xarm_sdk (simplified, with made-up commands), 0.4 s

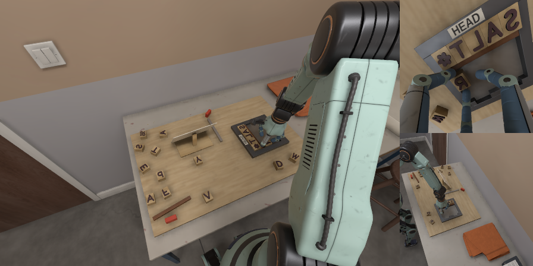R 366 -287 46, 8 -1 -100, 52 -85 5, 45, tips 0 -32 147, 24 14 146, -28 17 147. Base. Camera 41 180 711, 56 -25 -79, -40 -92 0
arm.set_servo_cartesian([365.5, -286.7, 46.0, 177.3, -3.7, 31.5])
arm.set_gripper_position(272)
arm.move_thumb(0.0, -31.5, 146.8)
arm.move_index(24.3, 14.5, 145.5)
arm.move_middle(-27.9, 16.5, 147.0)
base.move(0.0, 0.0, 0.0)

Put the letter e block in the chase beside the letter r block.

arm.set_servo_cartesian([359.6, -284.1, 57.0, 177.4, -3.7, 31.5])
arm.set_gripper_position(287)
arm.move_thumb(0.0, -33.1, 146.8)
arm.move_index(28.1, 16.6, 146.7)
arm.move_middle(-28.7, 16.8, 147.0)
base.move(-0.1, 0.0, 0.0)
